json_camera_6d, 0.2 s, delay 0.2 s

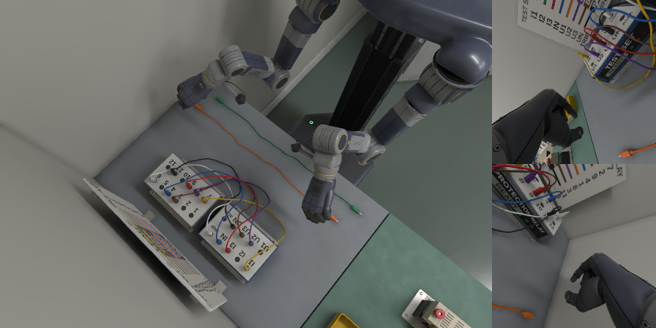R -189 -206 1065, -37 2 93, -74 60 -31, 9, tips 14 29 124, 15 64 126, 6 43 74, -10 40 67, -21 39 59. L 212 146 917, 38 63 68, 60 -73 34, 9, tips 15 -30 125, 15 -64 125, 6 -43 74, -10 -40 66, -21 -39 60. Base. Camera 1082, -5 -34 -94
{"right": {"position": [-0.189, -0.206, 1.065], "rotation": [0.563, 0.802, 0.202, -0.741, 0.597, -0.307], "gripper": 0.009, "thumb": [0.014, 0.029, 0.124], "index": [0.015, 0.064, 0.126], "middle": [0.006, 0.043, 0.074], "ring": [-0.010, 0.040, 0.067], "little": [-0.021, 0.039, 0.059]}, "left": {"position": [0.212, 0.146, 0.917], "rotation": [-0.706, -0.276, 0.652, 0.596, -0.729, 0.337], "gripper": 0.009, "thumb": [0.015, -0.030, 0.125], "index": [0.015, -0.064, 0.125], "middle": [0.006, -0.043, 0.074], "ring": [-0.010, -0.040, 0.066], "little": [-0.021, -0.039, 0.060]}, "base": [0.000, 0.000, 0.000]}

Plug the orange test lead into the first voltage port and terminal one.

{"right": {"position": [-0.186, -0.235, 1.144], "rotation": [0.558, 0.689, 0.463, -0.669, 0.703, -0.240], "gripper": 0.010, "thumb": [0.014, 0.029, 0.124], "index": [0.015, 0.064, 0.125], "middle": [0.006, 0.043, 0.074], "ring": [-0.010, 0.040, 0.066], "little": [-0.021, 0.039, 0.059]}, "left": {"position": [0.269, 0.147, 0.982], "rotation": [-0.518, -0.199, 0.832, 0.659, -0.713, 0.240], "gripper": 0.009, "thumb": [0.015, -0.029, 0.124], "index": [0.015, -0.063, 0.125], "middle": [0.006, -0.043, 0.074], "ring": [-0.010, -0.040, 0.067], "little": [-0.021, -0.039, 0.060]}, "base": [0.000, 0.000, 0.000]}
